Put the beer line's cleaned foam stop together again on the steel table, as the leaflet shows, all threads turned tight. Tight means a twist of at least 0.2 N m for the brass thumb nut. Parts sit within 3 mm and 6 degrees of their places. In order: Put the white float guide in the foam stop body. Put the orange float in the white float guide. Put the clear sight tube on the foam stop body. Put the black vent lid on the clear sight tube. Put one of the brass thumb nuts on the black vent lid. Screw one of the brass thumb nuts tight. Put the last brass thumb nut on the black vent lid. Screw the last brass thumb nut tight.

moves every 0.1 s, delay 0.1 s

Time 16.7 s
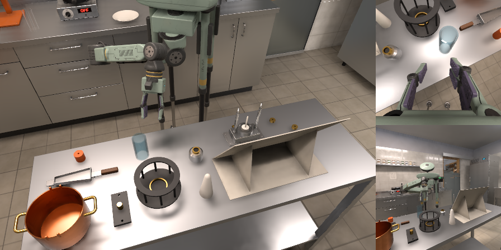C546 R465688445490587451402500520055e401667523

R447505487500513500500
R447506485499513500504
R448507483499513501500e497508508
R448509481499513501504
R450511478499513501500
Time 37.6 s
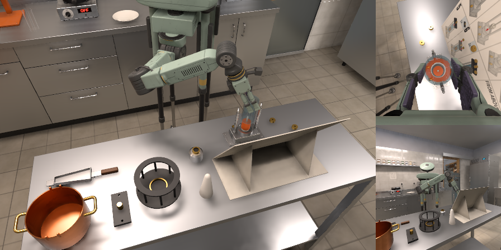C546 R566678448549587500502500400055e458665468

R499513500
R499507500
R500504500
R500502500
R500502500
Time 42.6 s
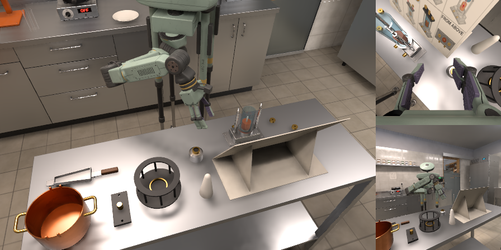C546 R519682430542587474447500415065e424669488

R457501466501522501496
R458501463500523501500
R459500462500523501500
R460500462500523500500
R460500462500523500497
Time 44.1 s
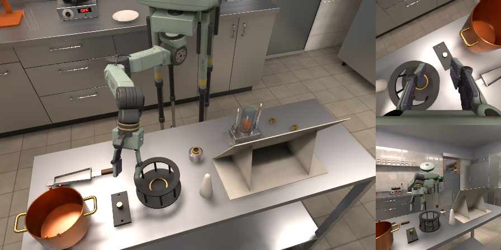C546 R451687371487589455404500528055e436660480

R489533488
R498527495499503500500
R500519499
R500512500
R501506500
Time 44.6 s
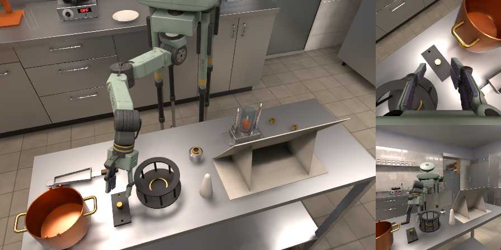C546 R446700366483588456407500537055e436665479

R501504500
R501502500
hold
hold
R499507496
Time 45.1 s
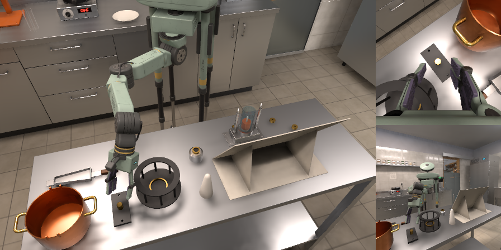C546 R447702366483588456407500537055e435666479

R498514492500500500487
R498520490
R497520490500499500481
R497518491
R498514493
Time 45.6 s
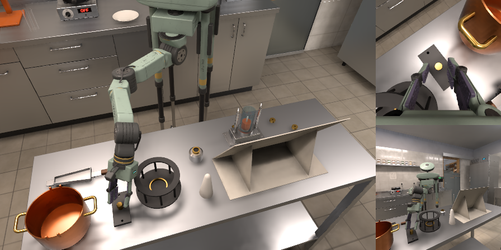C546 R445711362483588456407500536037e438670477

R499508496
R499504498
hold
hold
R500500500500500500474
hold
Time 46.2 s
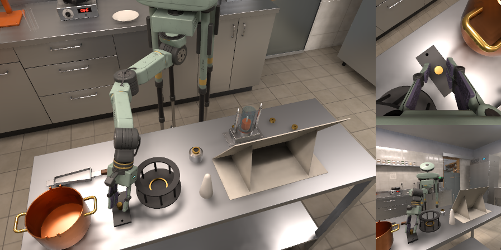C546 R445714360483588456407500536036e440672476

hold
hold
hold
hold
hold
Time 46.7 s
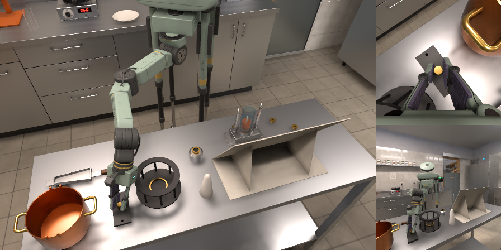C546 R445714360483588456407500536019e440672476

hold
hold
hold
R503487506
R504474512
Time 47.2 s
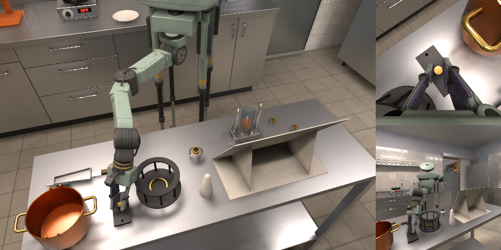C546 R445714361483588456407500536019e440672476

R502459514
R501452513501498500500
R509450515501494500500
R520455519500490500500
R530461523500486500500
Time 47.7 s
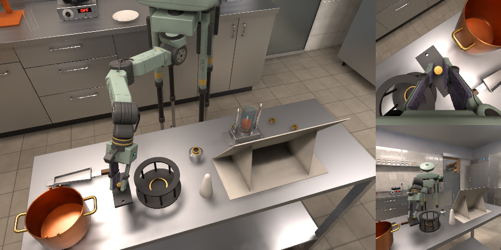C546 R448691368486588455405500531019e436662480

R536466526500482500500e489491511
R540469528500480500500
R541472529501480499500
R543475530501480499500
R543479530501481500500
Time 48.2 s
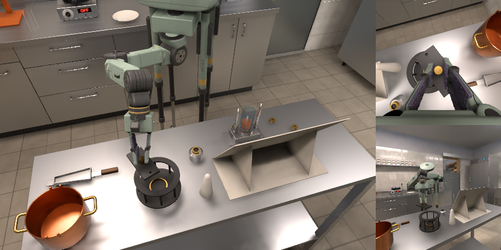C546 R468674383501588453400500499019e431656486

R545482532500480500500
R546484533500480500500
R546488533501481499500
R546492533501481499500
R546495533501480500500
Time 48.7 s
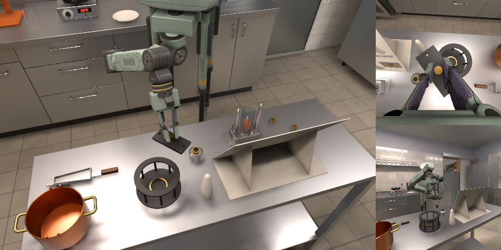C546 R492666400517588456407500464019e430653488

R547497533500480500500
R547497533500480499500
R548497534501480499500e511506489
R546497533501481500500
R547498533501481500500
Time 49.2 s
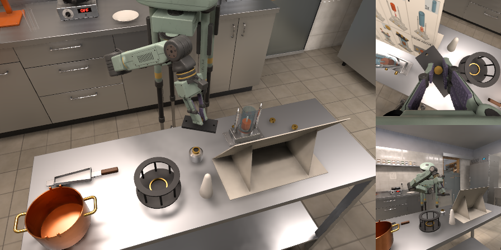C546 R517664417531588465426500433019e433654485

R546498534500481500500
R546497534500480499500
R546497533500481499500
R547498533501482499500
R545499532500486500500
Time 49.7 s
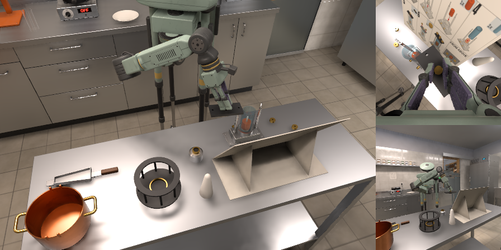C546 R542663435541588478453500412019e442654478

R541500528500491500500
R534502520
R527505513
R515506505
R504506501
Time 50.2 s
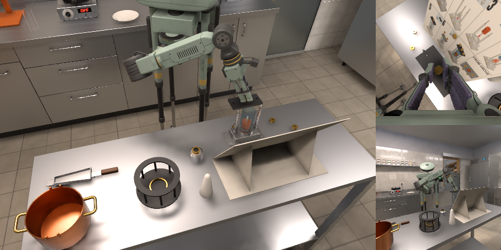C546 R561665446543589483464500407019e455652473

R499505500e499507498
R499503500
R500501500
R500500500
hold
hold
